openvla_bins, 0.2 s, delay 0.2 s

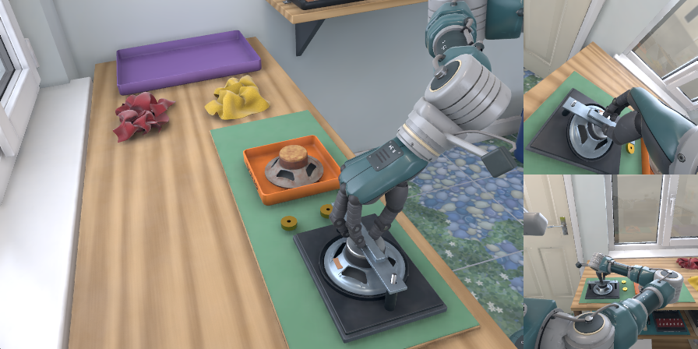R 142 82 601, -1 80 60, -98 12 -18, 9, tips 15 33 124, 24 56 126, 6 58 123, -10 43 56, -22 42 51. Camera 521, -8 -80 -59

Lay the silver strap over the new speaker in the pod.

128 125 126 128 128 128 37 128 126 128 128 130 128 128 130 128 128 128 128 128 128 128
